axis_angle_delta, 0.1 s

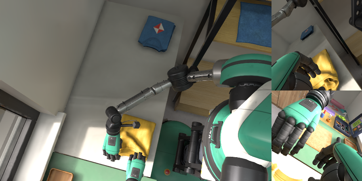R 413 114 118, -14 13 -98, -3 99 14, 28, tips 15 25 124, 21 68 125, 4 68 125, -12 69 122, -28 71 109. L 302 142 107, 0 -26 -97, 1 97 -26, 28, tips 15 -25 124, 21 -68 126, 4 -68 125, -12 -69 122, -27 -70 110. Base. Camera 319 168 1199, 8 -32 -94, -97 -24 0

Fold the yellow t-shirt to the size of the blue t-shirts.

right position: -0.8 -2.6 0.2; rotation: 0.94 0.34 0.06 9.1; thumb: 0.0 0.0 0.0; index: 0.0 0.0 0.0; middle: 0.0 0.0 0.0; ring: 0.0 -0.1 0.0; little: 0.0 0.0 0.0
left position: 0.0 0.0 0.0; gripper: 2.8; thumb: 0.1 0.0 0.0; index: 0.0 0.0 0.0; middle: 0.0 0.0 0.0; ring: 0.0 0.0 0.0; little: 0.0 0.0 0.0
base: 0.0 0.0 0.0
